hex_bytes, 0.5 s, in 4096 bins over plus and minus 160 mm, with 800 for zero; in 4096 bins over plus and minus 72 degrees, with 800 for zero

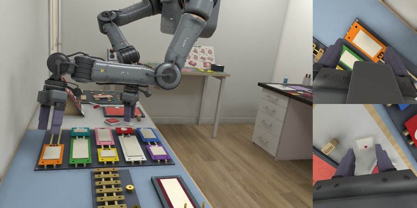R -86 423 1218, 0 100 0, -27 0 -96, 46. L -314 349 830, -5 95 -32, -65 21 73, 94. Base. Camera 1276, 3 27 96, 100 -10 0

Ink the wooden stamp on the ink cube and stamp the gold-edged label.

87C6846B37FA800AE082C800800800800800800000800800800
